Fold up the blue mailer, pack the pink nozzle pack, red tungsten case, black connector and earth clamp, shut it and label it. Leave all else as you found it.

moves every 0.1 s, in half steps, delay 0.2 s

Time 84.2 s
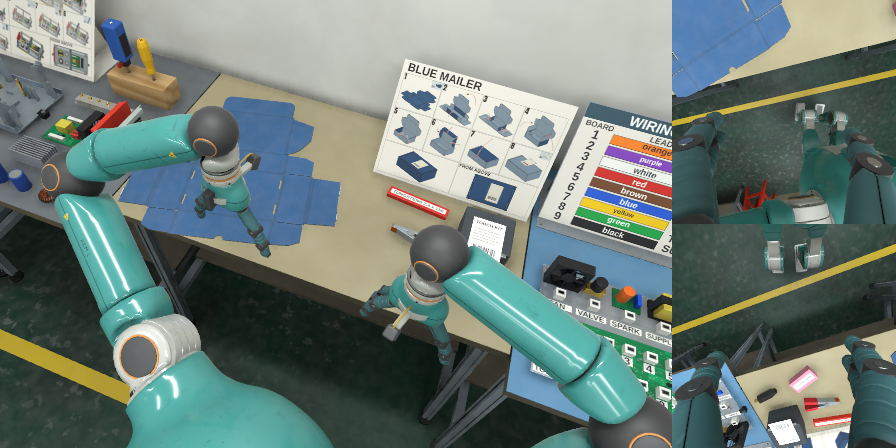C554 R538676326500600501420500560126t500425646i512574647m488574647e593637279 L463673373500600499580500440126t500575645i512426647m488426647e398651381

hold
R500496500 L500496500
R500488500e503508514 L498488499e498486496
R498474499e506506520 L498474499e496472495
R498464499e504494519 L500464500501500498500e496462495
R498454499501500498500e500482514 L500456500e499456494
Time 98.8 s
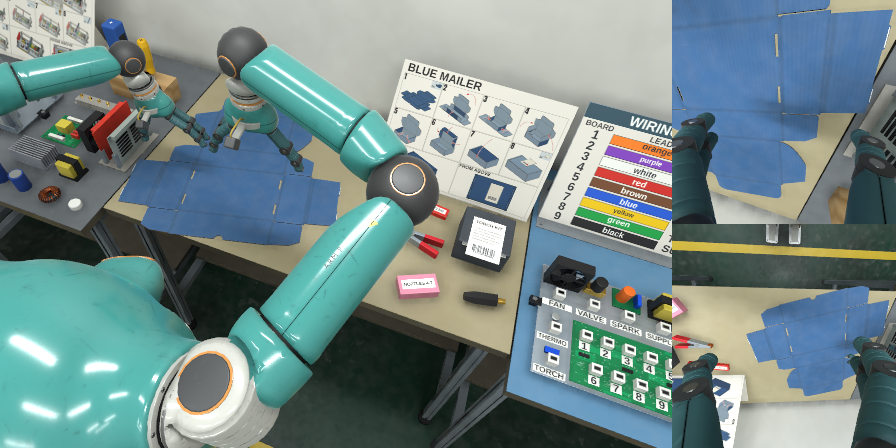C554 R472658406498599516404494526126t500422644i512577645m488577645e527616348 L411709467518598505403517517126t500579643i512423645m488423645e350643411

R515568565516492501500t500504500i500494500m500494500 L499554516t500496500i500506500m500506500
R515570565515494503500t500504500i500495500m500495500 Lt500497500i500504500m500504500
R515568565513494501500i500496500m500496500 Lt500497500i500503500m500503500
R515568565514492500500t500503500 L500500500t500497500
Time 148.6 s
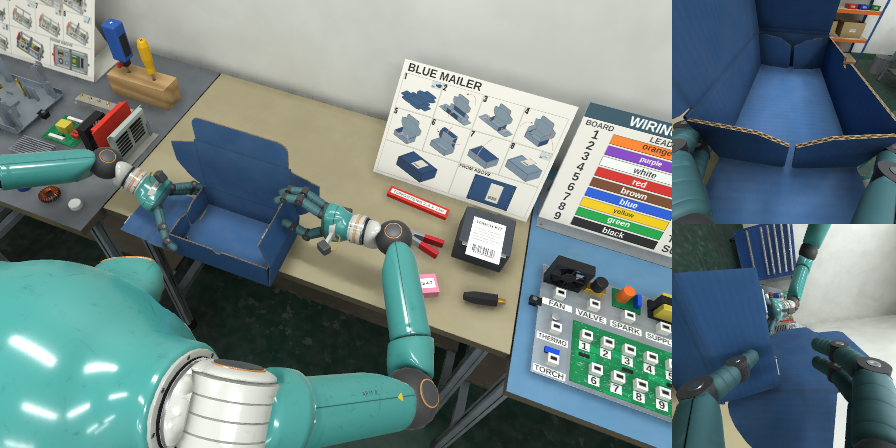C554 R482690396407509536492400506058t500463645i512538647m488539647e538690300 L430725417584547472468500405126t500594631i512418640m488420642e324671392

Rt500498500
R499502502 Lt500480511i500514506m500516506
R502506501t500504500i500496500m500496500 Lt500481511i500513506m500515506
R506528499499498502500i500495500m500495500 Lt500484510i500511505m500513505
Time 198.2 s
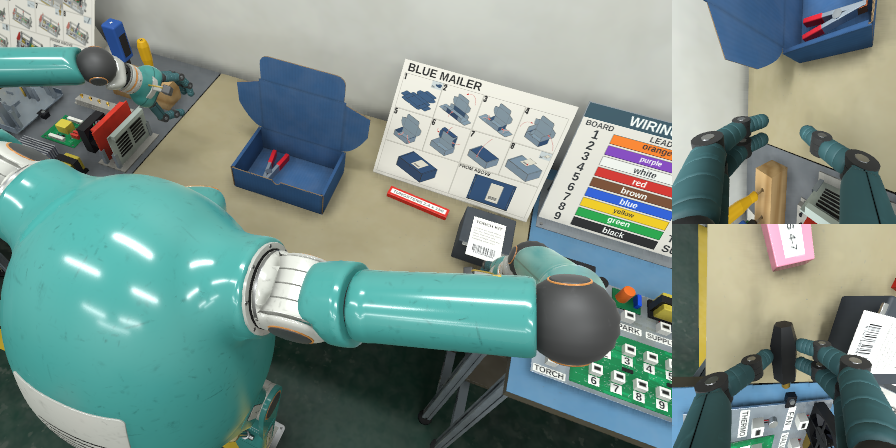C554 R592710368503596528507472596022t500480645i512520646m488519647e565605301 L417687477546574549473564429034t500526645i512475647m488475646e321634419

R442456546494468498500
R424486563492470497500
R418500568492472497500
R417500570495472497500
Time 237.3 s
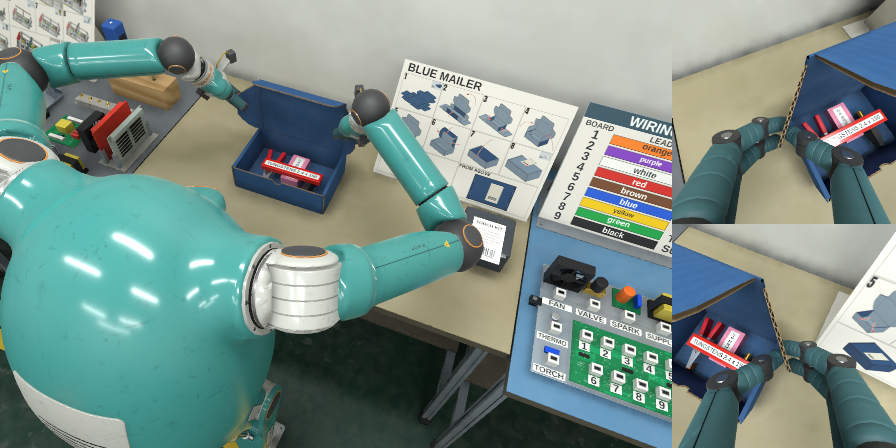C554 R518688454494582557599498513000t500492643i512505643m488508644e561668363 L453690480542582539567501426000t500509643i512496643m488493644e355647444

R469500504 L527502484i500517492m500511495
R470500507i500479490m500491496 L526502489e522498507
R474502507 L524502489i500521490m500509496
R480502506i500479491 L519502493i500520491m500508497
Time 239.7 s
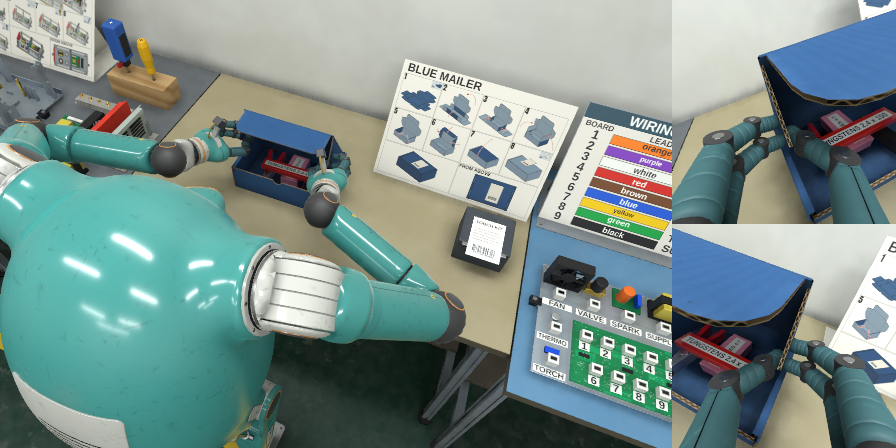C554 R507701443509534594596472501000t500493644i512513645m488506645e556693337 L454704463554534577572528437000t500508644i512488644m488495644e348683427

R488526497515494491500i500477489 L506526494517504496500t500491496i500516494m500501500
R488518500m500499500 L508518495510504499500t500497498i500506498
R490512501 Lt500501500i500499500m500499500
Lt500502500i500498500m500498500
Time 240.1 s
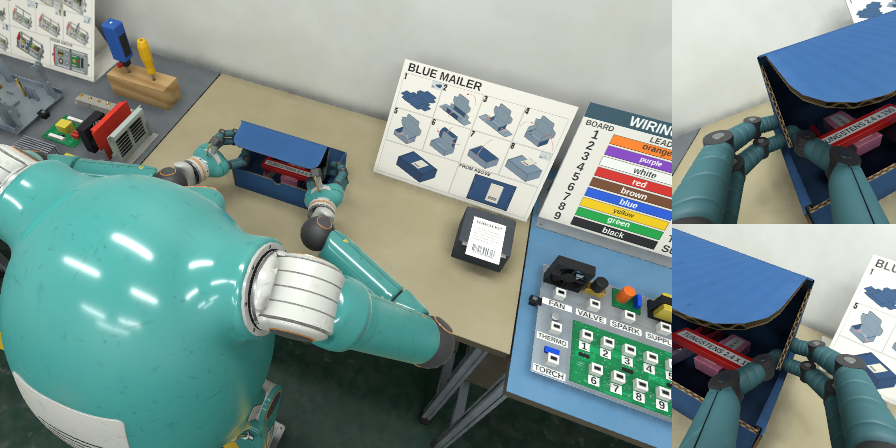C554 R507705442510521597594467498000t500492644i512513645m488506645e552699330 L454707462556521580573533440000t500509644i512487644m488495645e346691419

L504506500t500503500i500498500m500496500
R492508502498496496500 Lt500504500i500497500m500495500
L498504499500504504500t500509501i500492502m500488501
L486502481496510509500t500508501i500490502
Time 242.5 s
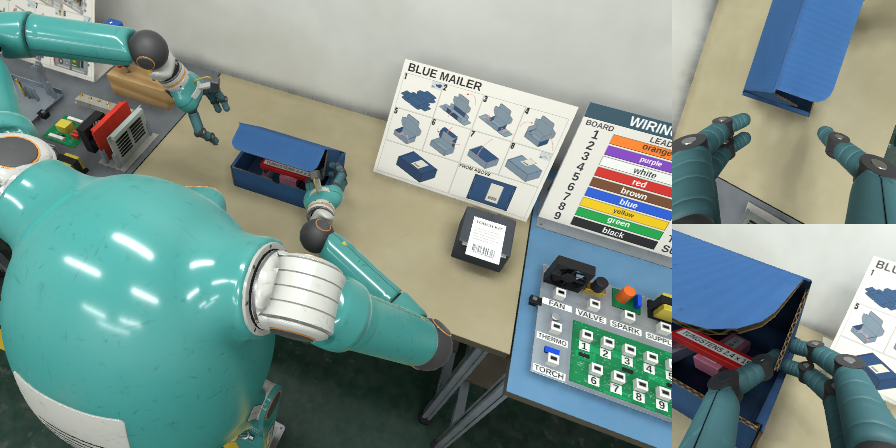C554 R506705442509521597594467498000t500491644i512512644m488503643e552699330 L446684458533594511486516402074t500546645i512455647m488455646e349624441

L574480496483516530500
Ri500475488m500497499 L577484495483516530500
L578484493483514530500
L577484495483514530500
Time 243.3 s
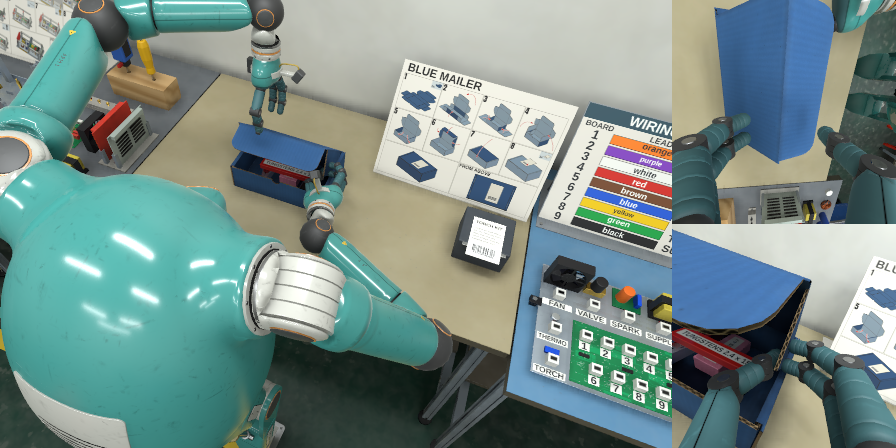C554 R506705442509521597595467498000t500491644i512512644m488503643e552699330 L474677454495599485466484407074t500546645i512455647m488455646e403621447

L496504502500498500500
Ri500476488 L499500502
hold
Rt500517491i500472485m500496498 L499502502
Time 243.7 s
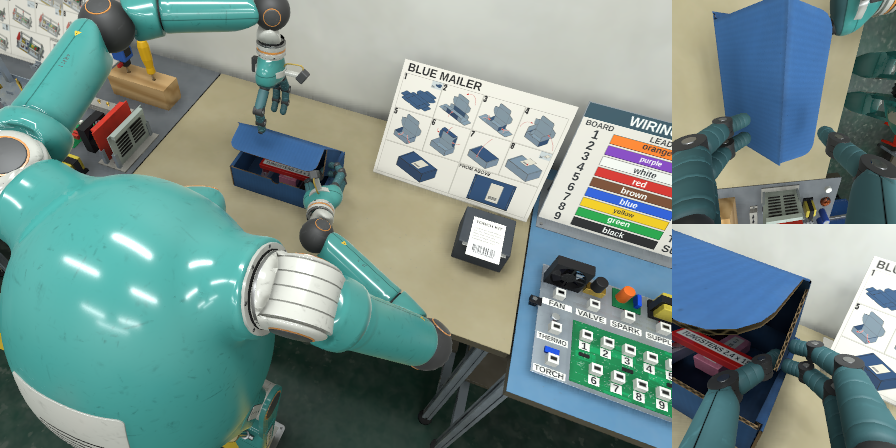C554 R506705442509521597595467498000t500491644i512512644m488504643e551699330 L474677454495599485466484407074t500546645i512455647m488455646e403621447

Rt500519490i500471484m500494498 L497516501497500501500
Rt500519489i500470483 L496532500496502502500
L494540498494502501500
L494540498494500501500
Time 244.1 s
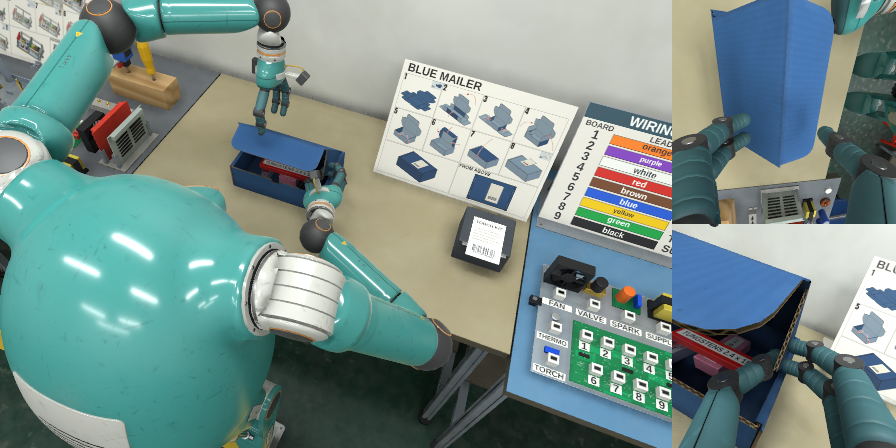C554 R506705442509521597595467498000t500491644i512511644m488503644e551699330 L473681454493598483466482408074t500546645i512455647m488455646e403623447

L494540498494500501500
L497536498496500502500t500496500i500504500m500504500
L498524499503500499500t500495500i500505500m500505500
L498512499508500495500t500495500m500505500
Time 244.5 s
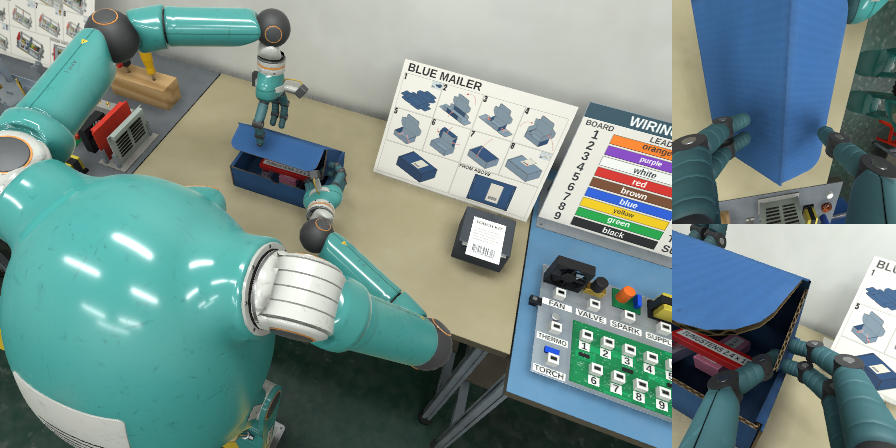C554 R506705442509521597595467498000t500491644i512511644m488503644e551699330 L472689454492598480466479408073t500546645i512456647m488455646e403628448

L497504501510500495500t500495500i500505500m500505500
L498504499511500498500t500499500i500504500m500504500
L500504500508500498500t500495500i500504500m500504500
Rt500515493i500477488m500497499 L499502502
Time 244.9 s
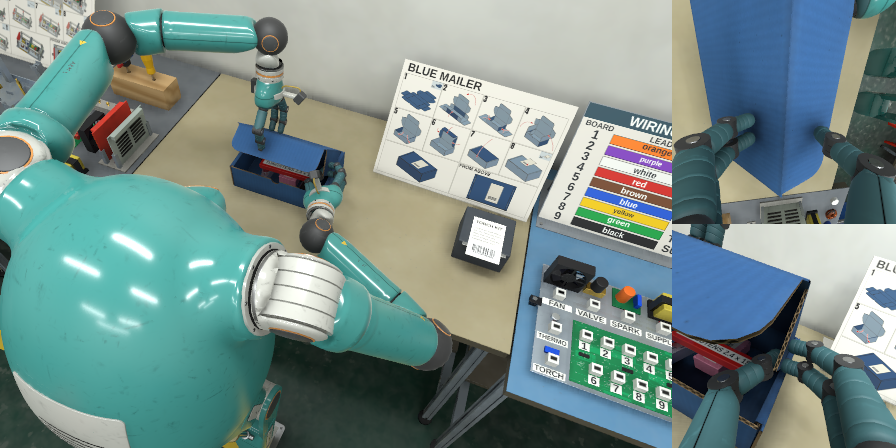C554 R506705442509521597595467498000t500491644i512511644m488503644e551699330 L472691453495599488465487407062t500542645i512462647m488462646e401628448

R496506500t500505498i500492497m500499500 Lt500493500i500504500m500504500
Rt500499500i500501500m500501500 Lt500493499i500505499
Rt500498500i500502500m500502500 Li500505499m500504499
Rt500497500i500503500m500503500 Lt500494499i500505499m500505499
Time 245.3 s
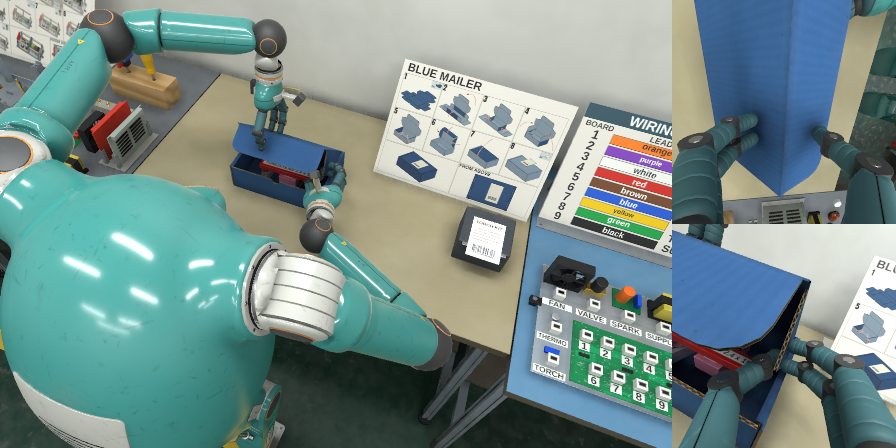C554 R506705442509521597594467499002t500490645i512513644m488504644e551699330 L472691454495599488465487407056t500537645i512465647m488465647e400628448

Rt500496500i500504500m500504500
Rt500491500i500510501m500514501 Lt500495500i500504500m500504500
R500502500i500511502m500515502
Rt500494501i500508502m500511502 Lt500497500m500502500
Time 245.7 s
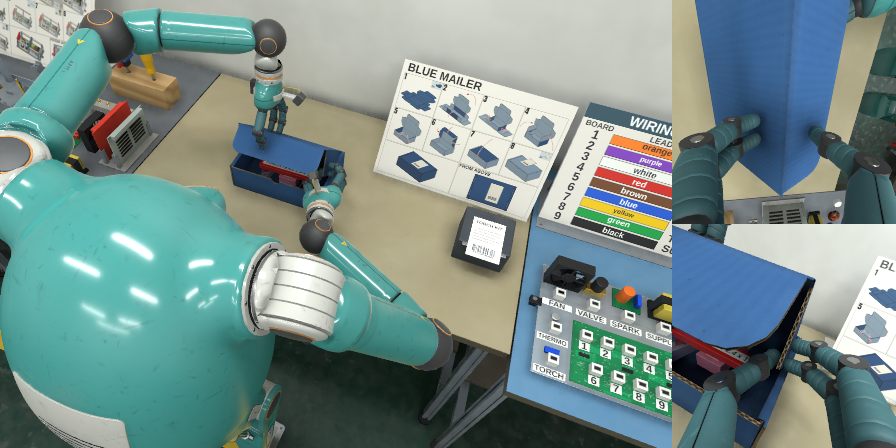C554 R505706442508522597594466500016t500483645i512520645m488512645e552699330 L472690454496599488465487407051t500535645i512467646m488467646e400627448

Ri500501501 Lt500498500i500502500
Rt500498500i500496500 Lt500499500i500501500m500501500
Rt500499500
Ri500497500 Lt500499500
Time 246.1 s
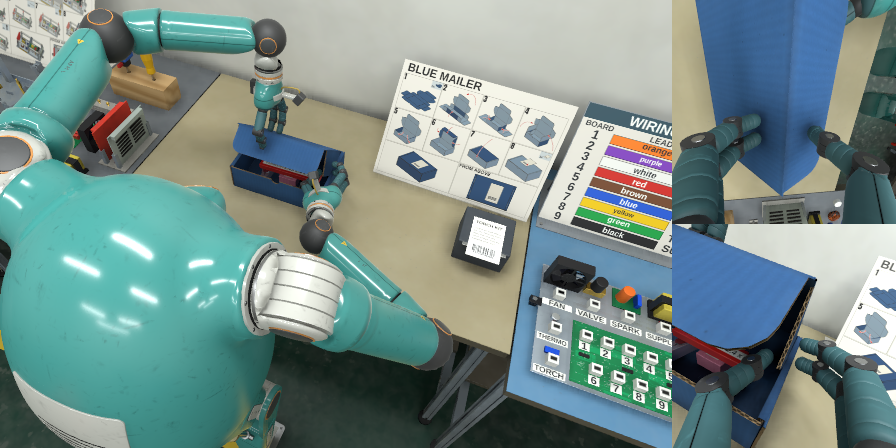C554 R506706442508522597594466500025t500479645i512522646m488520646e552699330 L472690454496599488465488407051t500535645i512467646m488467646e400627448

Lt500499500m500500501
R499500497498498499500 Lt500500499
R496498476491492496500 Lt500500499
R496494455485484493500 L500504500501500498500t500499500i500501500
R500492445482480491500 L499510497512500496500t500499501i500500501
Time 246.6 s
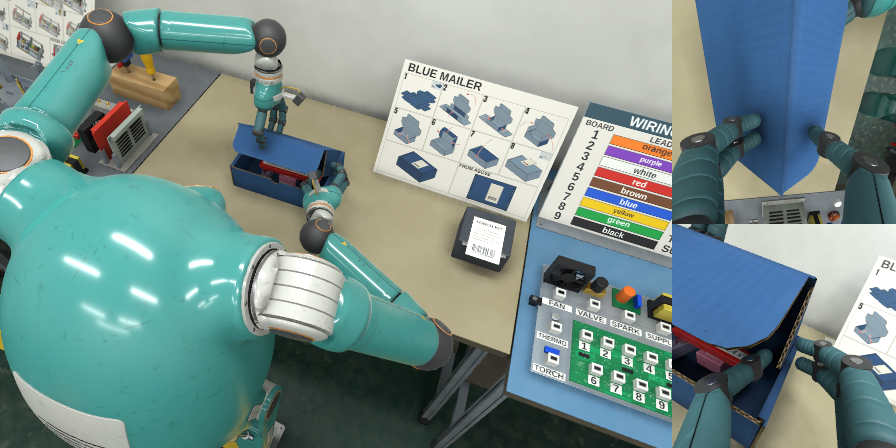C554 R505706441507523597594465501025t500479646i512521646m488520646e554697329 L472690454496599488465487407052t500535645i512467646m488466647e400627448

R507492445480480490500e560424481 L497516493523500491500t500498500i500502500m500503499
R525488457479480489500 L497516493525500490500t500495499i500504499m500505499e475486503
R544486469478480490500 L498514496525500490500t500495499i500504499
R554484475479480491500 L499512497525500490500t500495499i500504499m500504499
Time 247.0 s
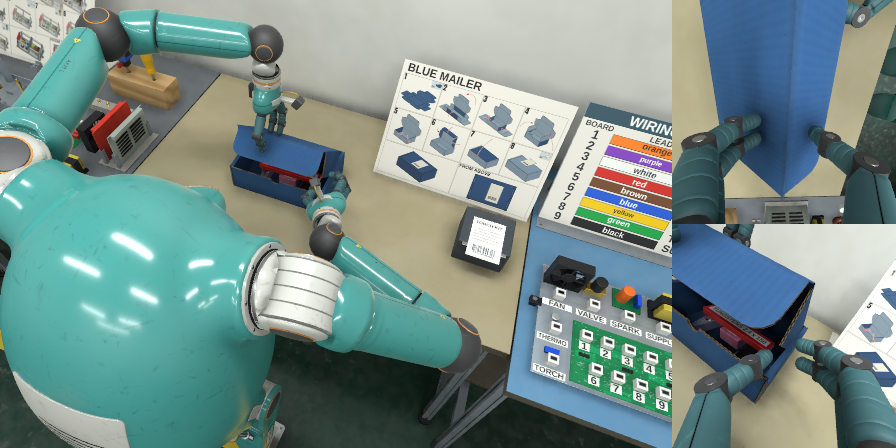C554 R506705429496536593590460520025t500479646i512521646m488520646e566681325 L471693453500600499465499406050t500535645i512467647m488468647e396626449

R557486475479480491500 L499516497523500491500t500495500i500503500m500504500
R568486475477480495500 L498516499523500491500i500503500
R580486473475480498500 L500514500523498491500t500496500m500503500
R572488477477484499500 L500514500519498493500
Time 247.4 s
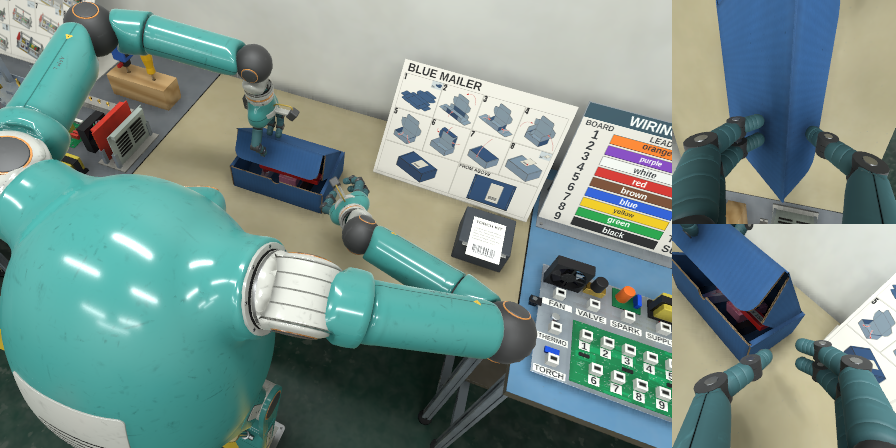C554 R517702423485551585582458539025t500479646i512520646m488520646e576652318 L471695453507598517465518408043t500532644i512471646m488472646e393625449

R559490483481488500500 L501512503516500494500
R549492487484490499500 L501510503515500495500
R542492487488492500500 L501510503515500495500
R523496494e494466498 L501512503519500493500e503498499
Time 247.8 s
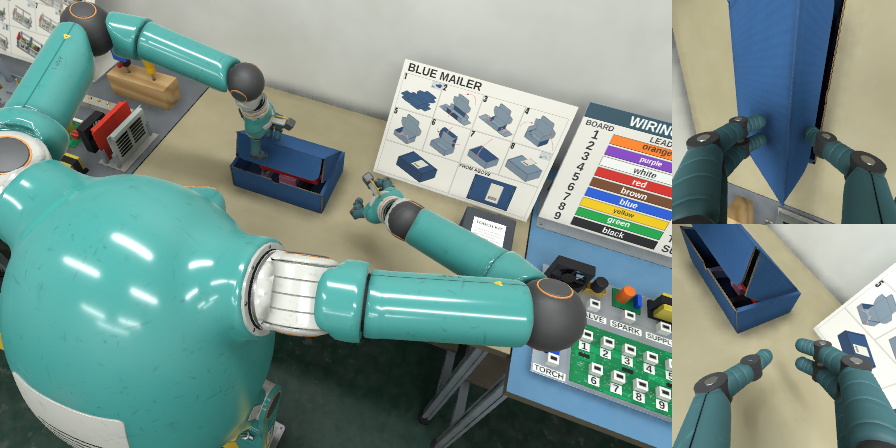C554 R531700418477563574577465554025t500479646i512520646m488520646e576630314 L471697453512595530467533411039t500530644i512473646m488474646e392625449

R508500498497498501500e498486503 L501512503519500493500
L502508504512500496500
L501508503
R499502502 L498514499
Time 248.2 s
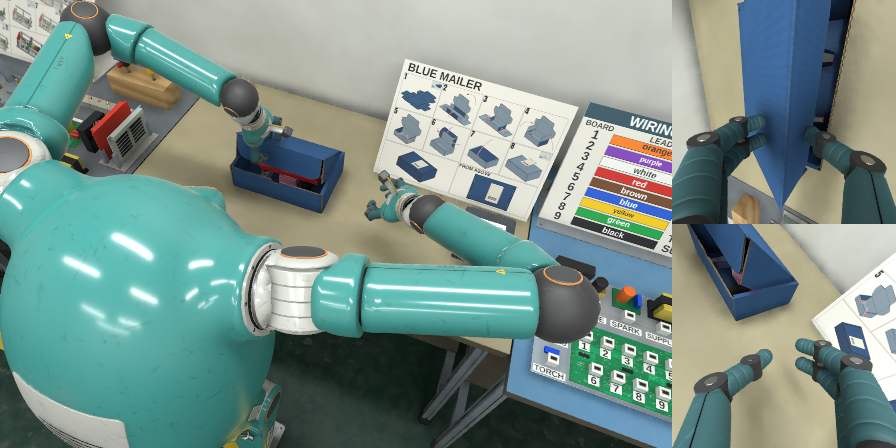C554 R535699417475566571575467558025t500479646i512520646m488520646e575626314 L471698452516590542468544416039t500529644i512473646m488474646e393624449

L496518495
L497520493503500499500t500496500i500503500m500503500
L498518496504500498500
hold
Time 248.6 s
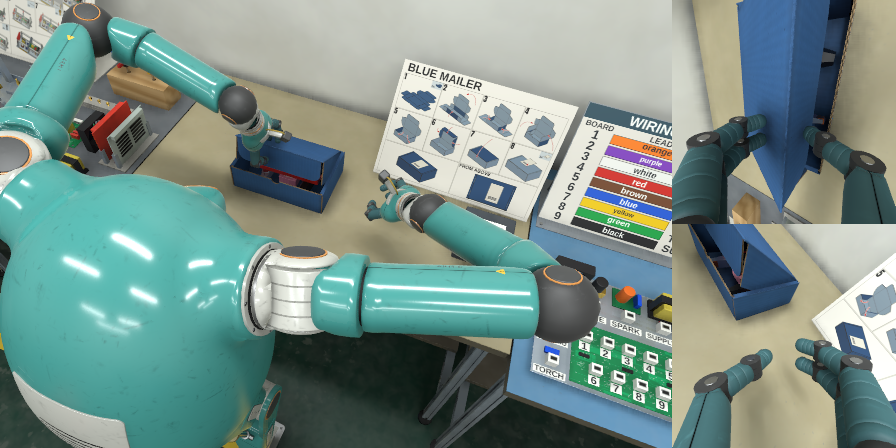C554 R535699417475566570575467558025t500479646i512520646m488520646e575626314 L471700451516589543469546417039t500530644i512473646m488473646e393626449

L501506503
hold
hold
R517500480504500491500t500495500i500505500m500505500 L500510504503498499500
R533500460509500479500 L498518506506498499500
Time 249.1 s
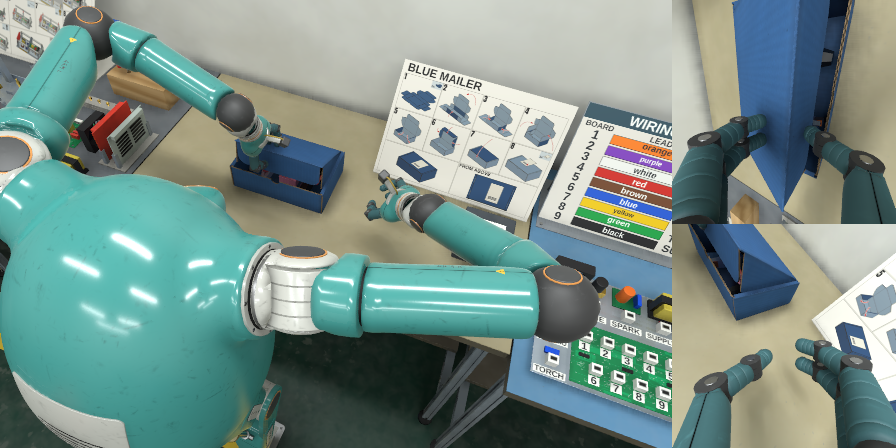C554 R535699417475566570575467558025t500479646i512520646m488520646e575626314 L471702451517588544469547418039t500530645i512473646m488474646e393627449

R540498450509500475500m500505500 L498520503
R540498452509500475500 L498520503503498499500t500496499i500501500m500501500
R539498458508500477500 L497514501503498499500t500498500i500500501m500501500
R536500459507500478500 L497506501t500499500i500499500m500499500
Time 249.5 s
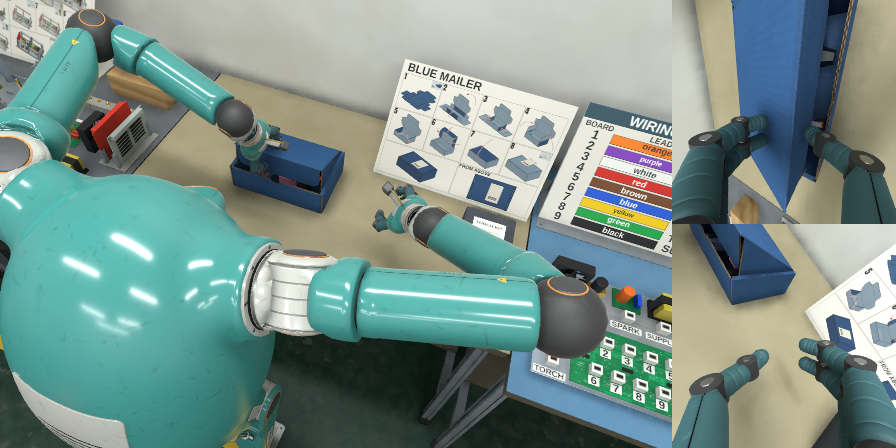C554 R543698408485565574569453555034t500474646i512525646m488525647e572619305 L471704451518586547470550419039t500531645i512475646m488475646e394629449

R537500457508500477500 L497504498496500502500t500501500i500498500m500498500
R539502454509500475500 L496506495492500505500t500499500i500500499m500501500
R543502456509500475500 L494510494490500505500t500500499i500499500m500499500
R543504459509498475500 L495510492490500505500t500501500i500499500m500499500
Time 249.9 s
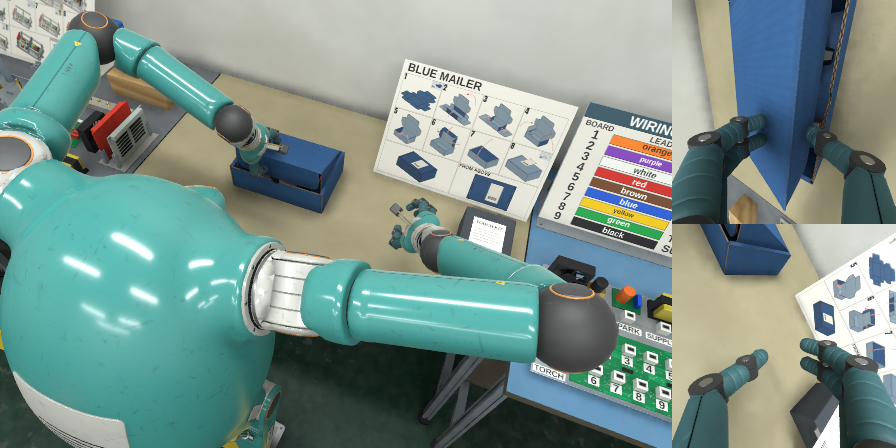C554 R551699399496562578560439552035t500474646i512525646m488526647e567612299 L470705449518587547470550419044t500533646i512472646m488472646e394629449

R545508460509498475500 L494510491488498504500t500509499i500489500m500489500
R548510462510500473500e492498483 L495512490488498504500t500504500i500494500m500494500
R551512466510500473500 L493514488490500505500t500510500i500486500m500487500
R551512469509500475500 L495516490490500505500t500501500i500492500m500492500
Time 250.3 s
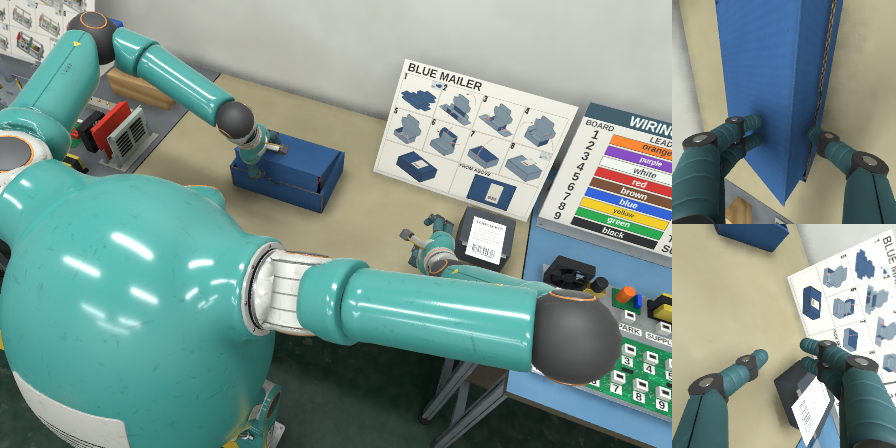C554 R561700390507556582547425547035t500474646i512525646m488526647e565609295 L469706447515590540469543415055t500538645i512465646m488465646e393630450

R553516470509500475500 L495514490488500504500t500509500i500484500m500485500
R552520474509500475500 L495516490487500506500i500486499m500486499
R552520474509500475500 L495518492487500506500e503504499
R554520475509500475500 L498522496488500504500i500494500m500494500
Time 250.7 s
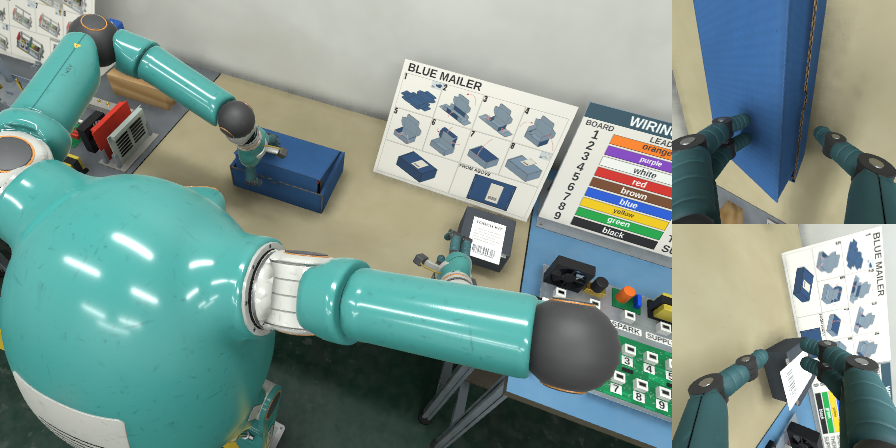C554 R573703384517547586531414541035t500474646i512525646m488526647e566611295 L468709445513593533467536412076t500544645i512451646m488452646e393631450

R554520475509500475500 L498520499490500505500i500499501m500499501
R554520475508500477500 L498518499490498505500i500502501m500501501
R537514483506500483500 L500516500488498504500i500504501m500504501
R514506493 L500514500487500506500i500505501m500505501
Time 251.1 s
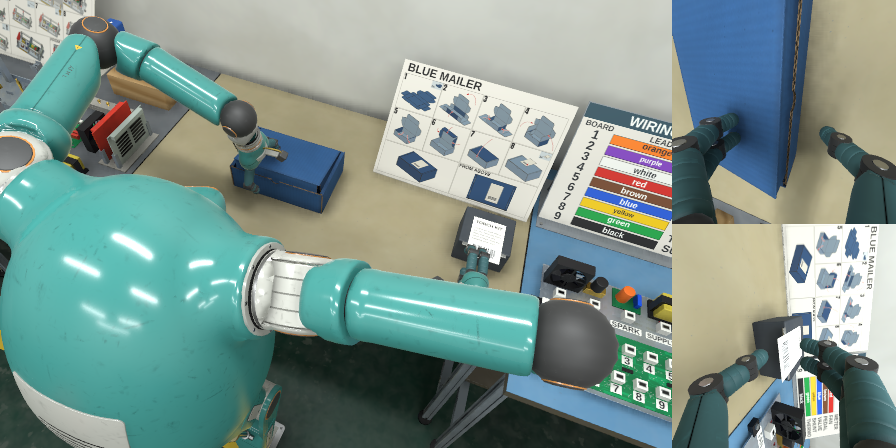C554 R585707378525537589515407535035t500474646i512525646m488526647e569616298 L468712443510596527467528410088t500548645i512443646m488444646e394633450

L500510500491500503500i500507501m500506501
L498506499494500501500i500508501m500507501
L498492499i500508500m500508501
L498472499t500503500i500504500m500504501
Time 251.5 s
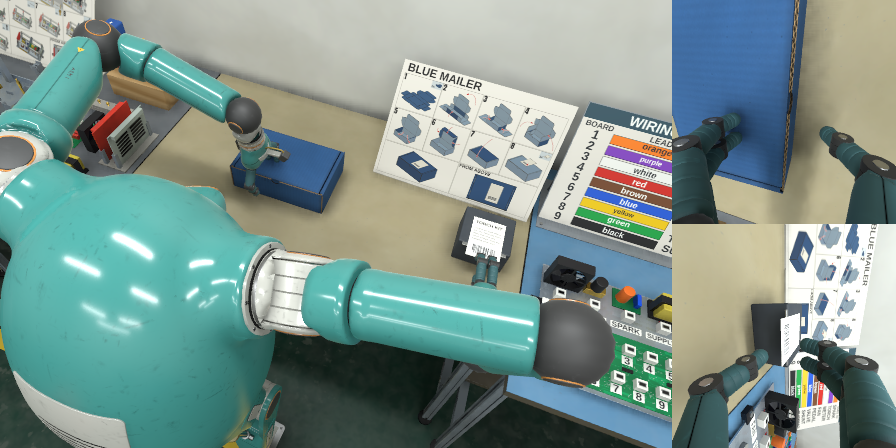C554 R588708377527534590510406533035t500474646i512525646m488526647e569618298 L468714443508597521466522408085t500549645i512446646m488446646e393634450

L491466511499512502500t500499500i500505500m500505500
L479476525499526502500t500497500i500505500m500504500
L473486535499536502500t500492500
L472488536499538502500t500496500i500505500m500506500
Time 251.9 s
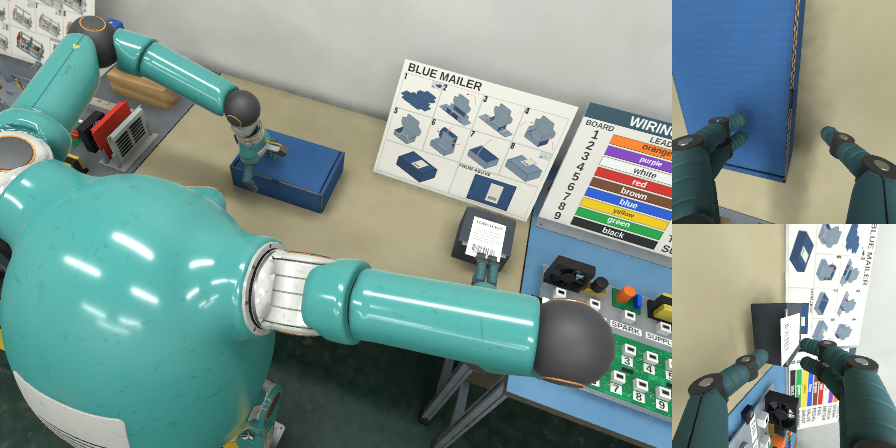C554 R588708377527534590510406532035t500474646i512525646m488526647e569618298 L466709445508598519460521411080t500549645i512452647m488452647e389630450

L474488536499538502500t500491500i500505500
L476488537500538500500t500492500i500507500m500506500e462484497
L479488536500538500500t500495500i500505500m500510500
L479486536499538502500t500495500i500506500m500506500
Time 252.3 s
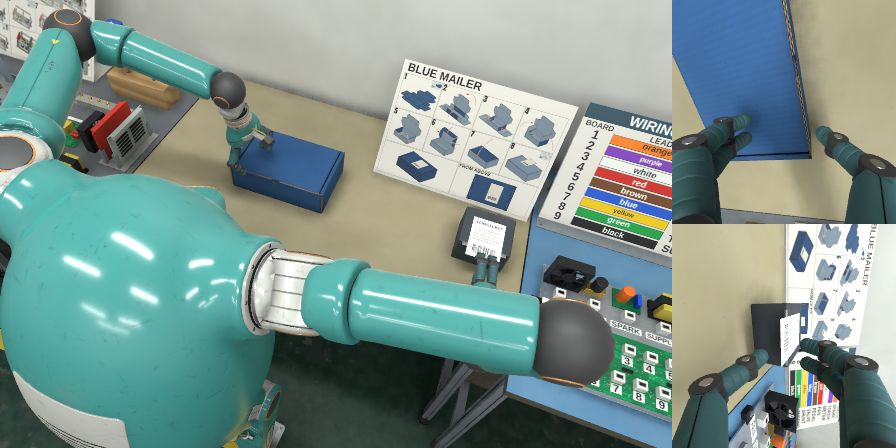C554 R588708377527534590510406533035t500474646i512525646m488526647e569618298 L460706453513598515434520428064t500540645i512459647m488458647e379628450

L480486535499538502500t500495500i500505500m500506500
L482488536500538500500t500494500i500506500m500507500
L483488534502538501500t500495500i500511500m500505500
L483488534501536503500t500495500i500505500m500506500
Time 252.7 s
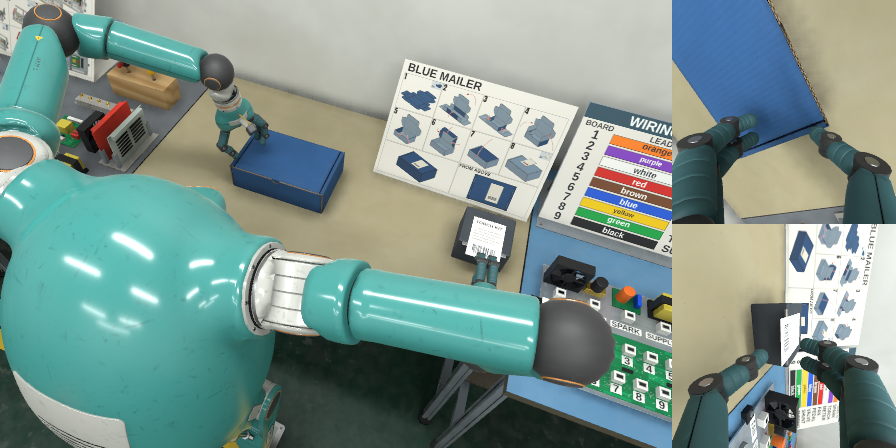C554 R588708377527534590510406533035t500474646i512525646m488526647e569618298 L456703460516598511418520446053t500535645i512465647m488465647e373627449

L484488532499538502500t500495500i500505500m500506500
L482490531499538502500t500499500i500501500m500502500
L478490531499538502500t500492498i500508499m500507498
L480490530500538500500t500499500i500501500m500501500
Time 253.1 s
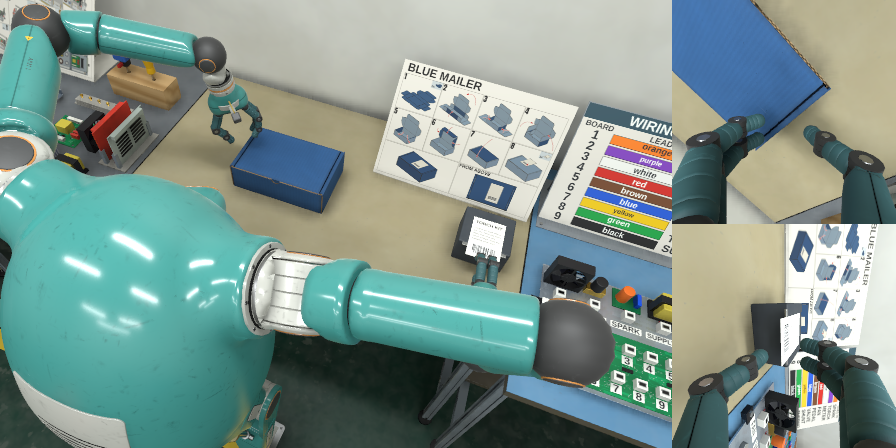C554 R588708377527534590510406533035t500474646i512525646m488526647e569618298 L452701467518598506406519471040t500529646i512472647m488472647e369627448

L480490530500538500500t500492499i500505499m500506499
L480490530499538502500t500501501i500499501m500499501
L482488531501538503500i500499500m500499500
L482488531502538501500e503496499
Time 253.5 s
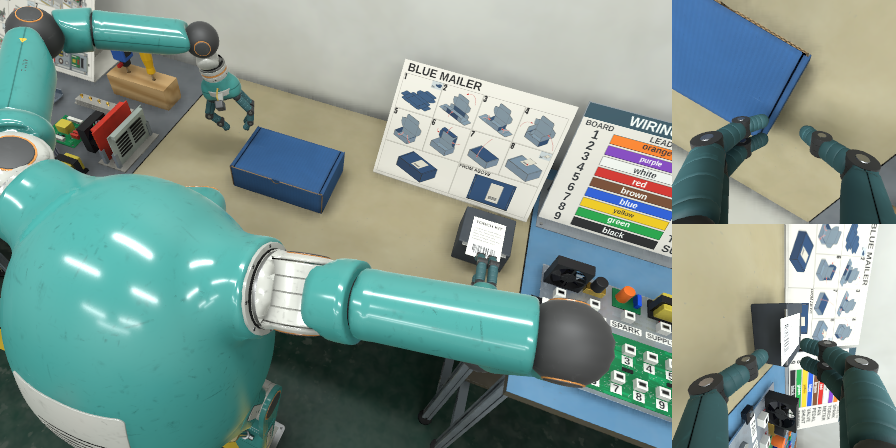C554 R588708377527534590510406533035t500474646i512525646m488526647e569618298 L448698474518598501402518498031t500524645i512476646m488476646e367628448

L483488530500538500500
L485488531500538500500
L490496520499526502500
L496498509
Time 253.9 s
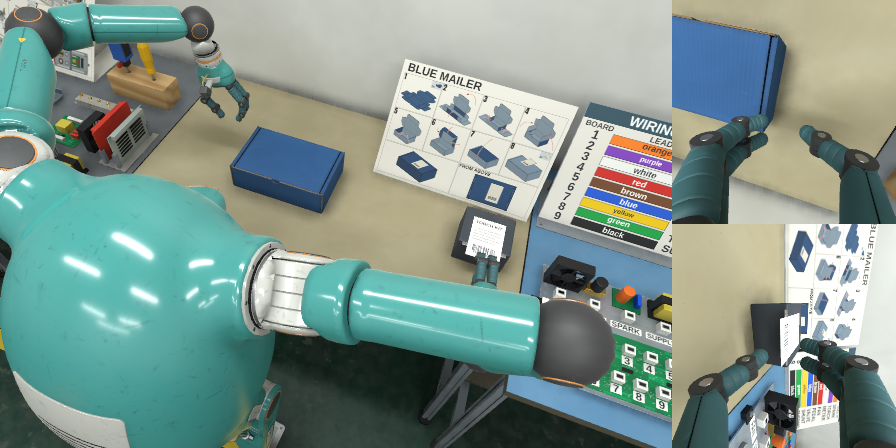C554 R588708377527534590510406532035t500474646i512525646m488526647e569618298 L444696480517598496405518526034t500526646i512474646m488474646e368628448

L499500502500502500500
hold
hold
R506510513506500499500
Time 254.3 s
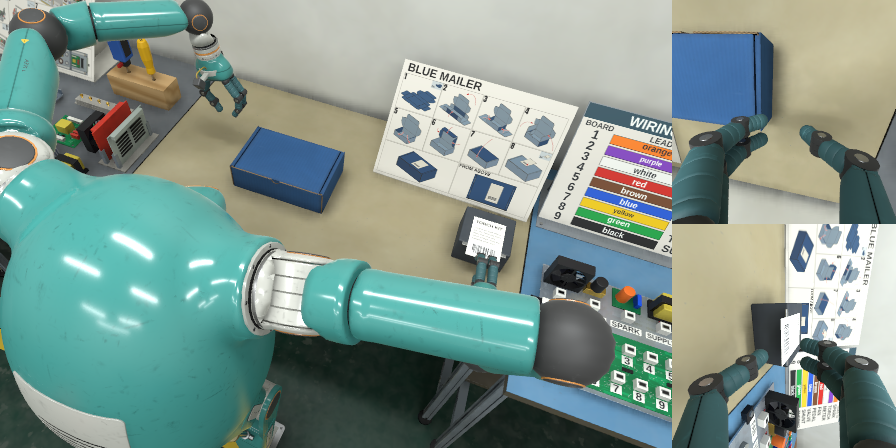C554 R588708377527534590510406533035t500474646i512525646m488526647e569618298 L443695482517598494408518534035t500526646i512474646m488474646e369629448

R511522531512500496500
R513524542516498494500
R514514545518498495500t500502500i500499500m500498500
R510506535514498497500t500505500i500496500m500495500
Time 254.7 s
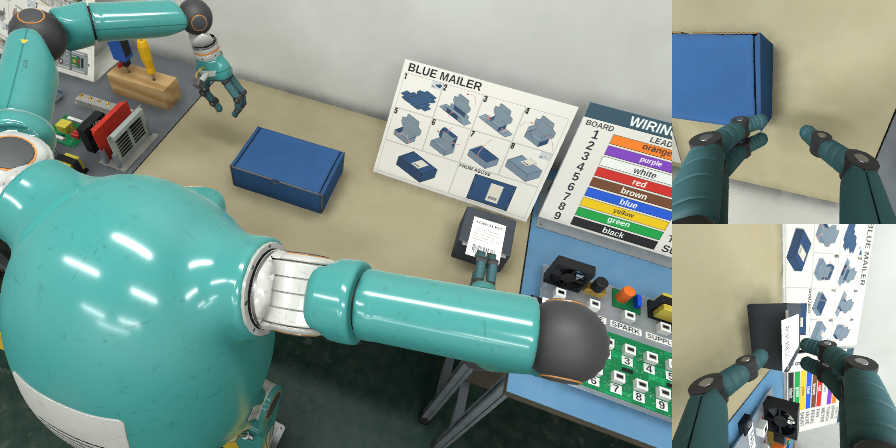C554 R591711384527525593507403524035t500474646i512525646m488526647e572625302 L443695482517598494408518534035t500526646i512474646m488474646e369629448

R506502520t500505500
R502500508t500505500i500496500m500495500
Rt500505500i500496500m500495500
Rt500505500i500496500m500495500
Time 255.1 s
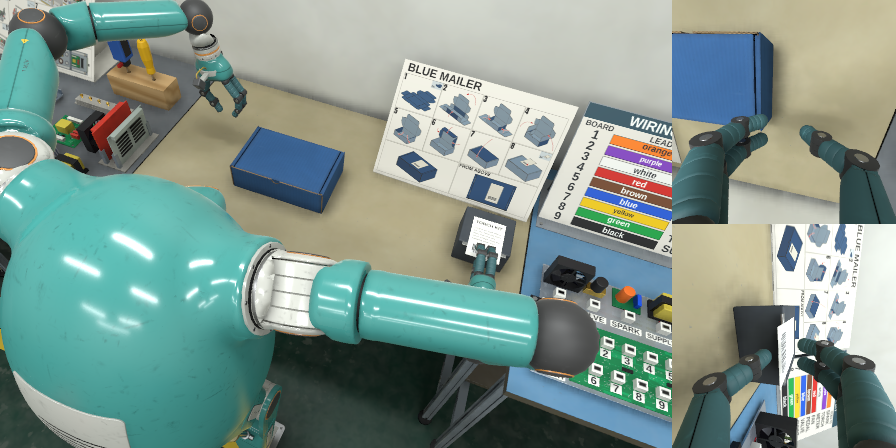C554 R592711387527520594506402520026t500479646i512522646m488521647e574630305 L443695482517598494408518534035t500526646i512474646m488474646e369629448

Rt500505500i500496500m500495500
Rt500505500i500496500m500495500
R500500500t500505500i500496500m500495500
Rt500505500i500496500m500495500
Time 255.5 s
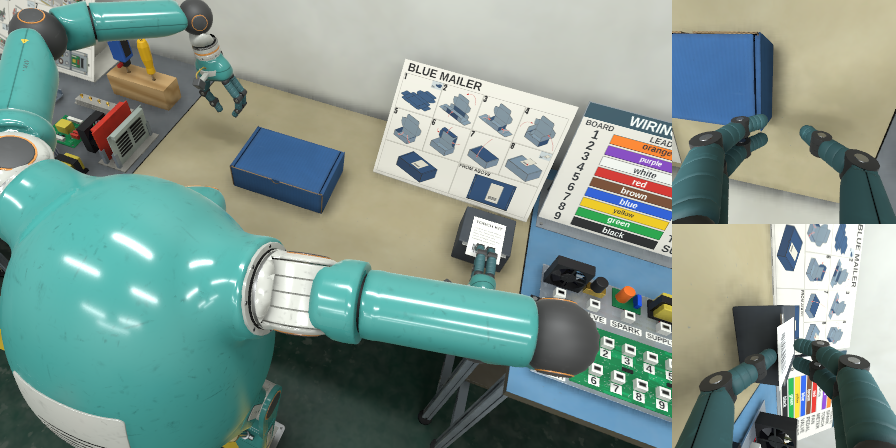C554 R592711387527520594506402520015t500485646i512517646m488515647e574630305 L443695482517598494408518534035t500526646i512474646m488474646e369629448

Rt500505500i500496500m500495500
Rt500505500i500496500m500495500
Rt500505500i500496500m500495500
Rt500504500i500496500m500495500
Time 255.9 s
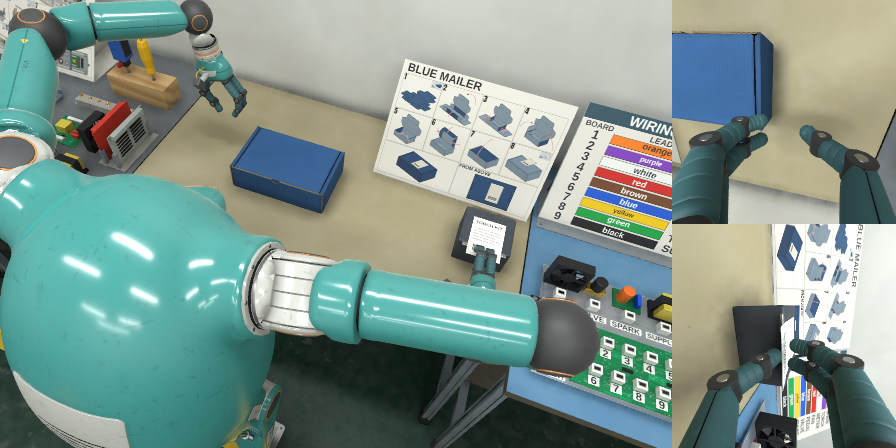C554 R592711388527520594506402520004t500490646i512513646m488510647e574630305 L443695482517598494408518534035t500526646i512474646m488474646e369629448

Rt500503500i500496500m500495500
Rt500501499i500495500m500500499 L501500498
R500492500t500500499i500495500m500500499 L528506490499500494500
R500480500t500502499i500498500m500498499 L564514475496500488500
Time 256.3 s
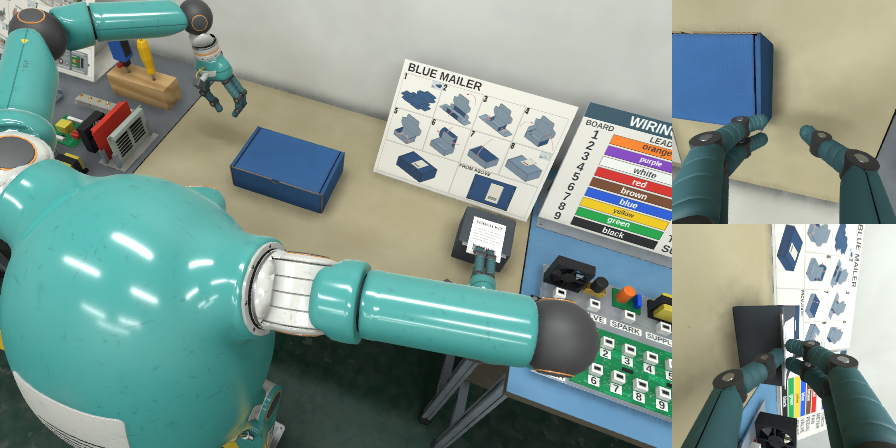C554 R592711387527520594506402520000t500493646i512509647m488507647e574630305 L443695482517598494408518534035t500526646i512474646m488474646e369629448

R501470503t500507498i500498499m500494499 L587518466494500484500
R501462503t500511496i500495497m500491497 L590518463494502484500e545520508
R498444503t500512494i500493496m500489495 L562514474496500488500e533510505
R492424505t500509496i500494497m500493497 L526506489499500494500e511504502
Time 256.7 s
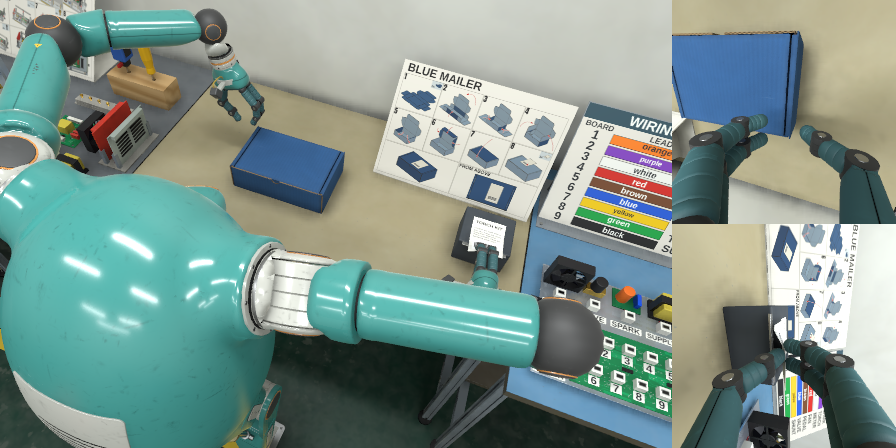C554 R592705388527521594506402520000t500494646i512508647m488506647e573625303 L460699476526596490410528534035t500526646i512474646m488474646e376633450

R468432520t500507497
R438464536m500495498
R425484549
R422496550
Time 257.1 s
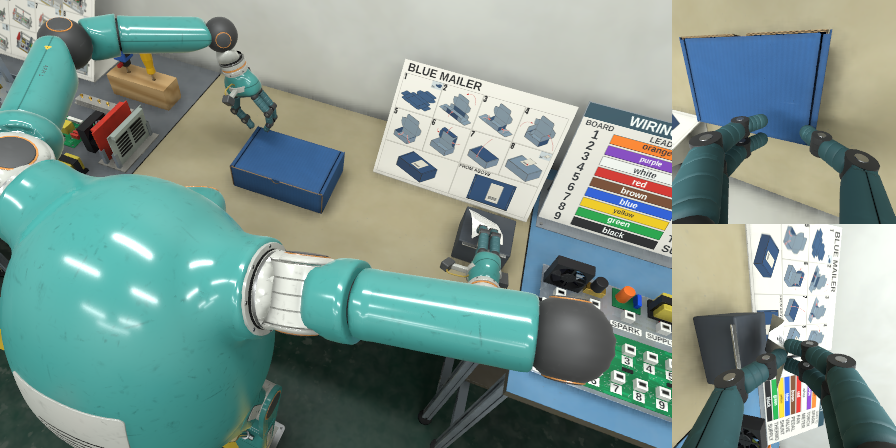C554 R585693392527521594506402520000t500495645i512508646m488505646e569616299 L463699474529595489411531533035t500526646i512474646m488474646e378634450

R421498552
R420496550
R420496550
R420498550e521546552
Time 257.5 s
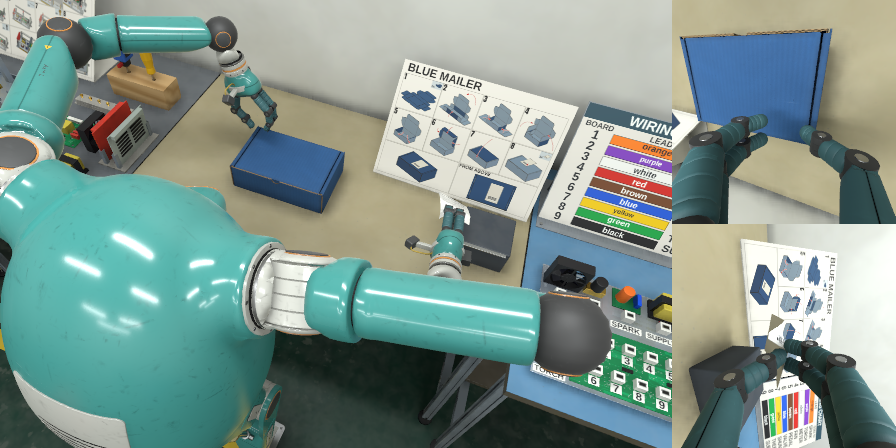C554 R567692403527521594506402520000t500495645i512508646m488505646e572623304 L463699474529595489411531533035t500526646i512474646m488474646e378634450

R420498550e519550560
R420496553e515554569
R421496552e510556576
R418502549500498500500e505562584
